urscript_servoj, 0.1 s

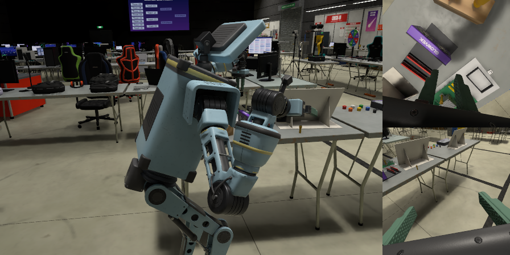R joints 16 46 70 141 -74 88 -15, 319 -389 356, 78 50 -36, 59 -79 17, 110. L joints 121 66 -75 67 -96 110 -151, 511 570 279, 0 0 -100, -48 88 0, 28. Torso joints 424. Base. Camera -228 -1218 611, 21 93 -30, 97 -22 -2
servoj([0.2740, 0.8018, 1.2197, 2.4648, -1.2852, 1.5397, -0.2591]) # right
rq_move(0) # right
servoj([2.1137, 1.1459, -1.3064, 1.1688, -1.6762, 1.9204, -2.6351]) # left
rq_move(189) # left
set_torso([0.424])
set_base([0.000, 0.000, 0.0000])

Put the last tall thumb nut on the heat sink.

servoj([0.2740, 0.8027, 1.2153, 2.4633, -1.2876, 1.5374, -0.2603]) # right
servoj([2.1134, 1.1421, -1.3076, 1.1626, -1.6776, 1.9205, -2.6373]) # left
set_base([0.057, -0.019, 0.0468])
